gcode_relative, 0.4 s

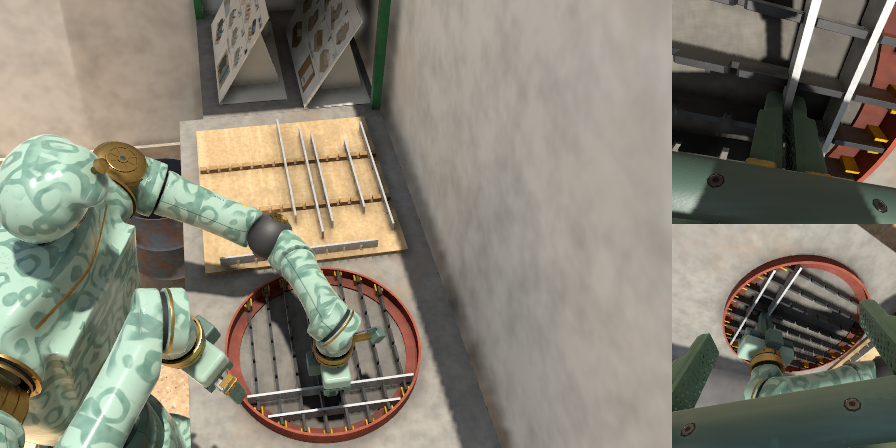R 370 -129 311, 9 26 -96, -89 45 3, 110. L 529 33 33, 0 0 -100, 34 -94 0, 5. Base. Camera 613 -595 1176, -9 67 -74, 98 17 3

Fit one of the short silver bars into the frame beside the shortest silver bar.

T2 G91 G1 X-0.9 Y-0.2 Z-9.9 A0.0 B0.0 C0.0 S0.0
